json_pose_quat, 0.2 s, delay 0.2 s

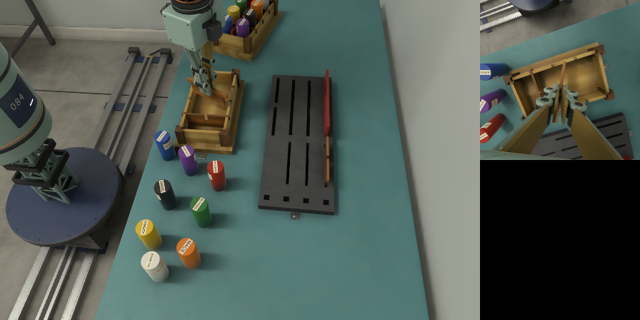R 740 13 100, 0 0 -100, 42 91 0, 4. Camera 968 -684 775, -13 56 -82, 99 14 -5
{"arm": {"position": [0.740, 0.013, 0.100], "rotation": [0.000, -0.217, -0.976, -0.001], "gripper": 0.004}}

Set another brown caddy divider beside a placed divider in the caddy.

{"arm": {"position": [0.741, 0.013, 0.079], "rotation": [-0.003, -0.070, -0.998, -0.001], "gripper": 0.000}}
